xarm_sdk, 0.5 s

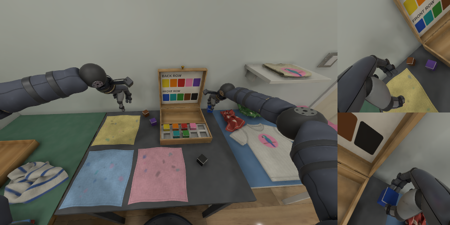R 773 -230 869, 0 0 -100, 100 2 0, 31, tips 14 24 124, 24 70 125, 6 70 125, -10 41 57, -22 41 52. L 559 259 1022, 0 0 -100, -100 0 0, 51, tips 15 -14 124, 24 -80 126, 7 -81 125, -10 -40 65, -21 -39 59. Base. Head 5 42. Camera 134 7 1370, 74 7 -67, 9 -100 0
right.set_servo_cartesian([773.0, -230.2, 869.5, -179.8, 0.0, 91.2])
right.set_gripper_position(277)
right.move_thumb(14.4, 23.7, 124.3)
right.move_index(23.9, 70.1, 125.1)
right.move_middle(6.0, 70.0, 125.1)
right.move_ring(-10.0, 41.2, 57.1)
right.move_little(-21.6, 40.8, 51.8)
left.set_servo_cartesian([559.3, 259.0, 1022.1, 180.0, 0.2, -90.2])
left.set_gripper_position(455)
left.move_thumb(14.5, -14.0, 124.5)
left.move_index(23.9, -79.9, 125.6)
left.move_middle(6.7, -80.8, 125.0)
left.move_ring(-9.6, -40.1, 65.5)
left.move_little(-21.4, -38.5, 59.1)
base.move(0.0, 0.0, 0.0)
head.move(5.0, 41.9)

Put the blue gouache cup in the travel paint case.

right.set_servo_cartesian([753.9, -227.9, 936.2, -179.9, 0.1, 92.1])
right.set_gripper_position(147)
right.move_thumb(15.2, 37.3, 121.2)
right.move_index(22.5, 63.8, 124.4)
right.move_middle(6.5, 63.4, 123.1)
right.move_ring(-9.9, 42.3, 56.0)
right.move_little(-21.3, 41.1, 51.5)
left.set_servo_cartesian([559.1, 258.9, 1022.2, 180.0, 0.2, -90.2])
left.set_gripper_position(458)
left.move_thumb(14.6, -13.8, 124.5)
left.move_index(23.8, -79.7, 125.6)
left.move_middle(6.6, -80.8, 124.9)
left.move_ring(-9.6, -40.2, 65.3)
left.move_little(-21.2, -38.5, 59.1)
head.move(5.1, 41.9)
